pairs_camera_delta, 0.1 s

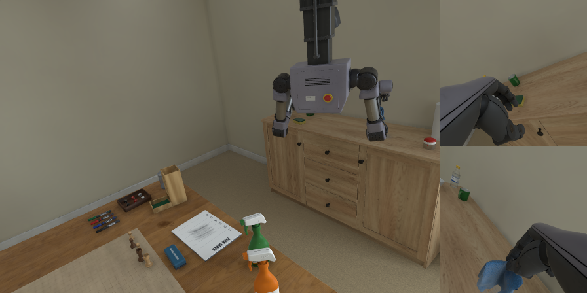R 1063 -274 1886, 16 80 58, 41 -59 70, 0, tips 15 39 125, 21 51 126, 5 48 125, -12 43 56, -28 40 51. L 579 -307 2157, 33 81 48, -43 59 -69, 35, tips 15 -22 124, 23 -72 125, 5 -72 125, -11 -40 66, -27 -38 59. Base. Camera 1737, -16 -91 -39

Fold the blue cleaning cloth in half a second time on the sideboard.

R: position x=+2 y=+0 z=-3 rotation rx=+0.3 ry=+1.1 rz=+0.8 thumb thumb_x=+5 thumb_y=+35 thumb_z=-18 index index_x=-2 index_y=-20 index_z=-9 middle middle_x=+0 middle_y=-15 middle_z=-10 ring ring_x=+0 ring_y=+0 ring_z=+0 little little_x=+0 little_y=+0 little_z=+0 | L: position x=+0 y=-1 z=+1 rotation rx=+0.0 ry=+0.0 rz=+0.0 grip=+1 thumb thumb_x=+0 thumb_y=+0 thumb_z=+0 index index_x=+0 index_y=+0 index_z=+0 middle middle_x=+0 middle_y=+0 middle_z=+0 ring ring_x=+0 ring_y=+0 ring_z=+1 little little_x=+0 little_y=+0 little_z=+0 | base forward=+0 left=+0 turn_left=+0.0
